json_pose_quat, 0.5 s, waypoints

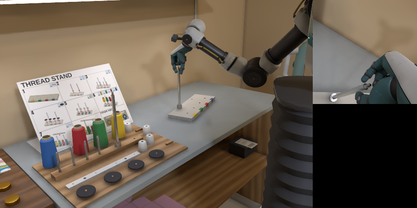R 543 -418 213, -1 0 -100, 80 -61 0, 10, tips 15 29 124, 15 65 126, 6 44 69, -10 40 62, -21 39 56. Base. Camera 232 861 523, 30 -89 -34, -95 -30 -5
{"arm": {"position": [0.543, -0.418, 0.213], "rotation": [0.001, -0.896, -0.444, 0.004], "gripper": 0.010, "thumb": [0.015, 0.029, 0.124], "index": [0.015, 0.065, 0.126], "middle": [0.006, 0.044, 0.069], "ring": [-0.010, 0.040, 0.062], "little": [-0.021, 0.039, 0.056]}, "base": [0.000, 0.000, 0.000]}

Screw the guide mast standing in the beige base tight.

{"arm": {"position": [0.544, -0.417, 0.214], "rotation": [0.002, -0.540, -0.842, -0.001], "index": [0.015, 0.064, 0.125], "middle": [0.006, 0.044, 0.074], "ring": [-0.010, 0.040, 0.065], "little": [-0.021, 0.039, 0.059]}}
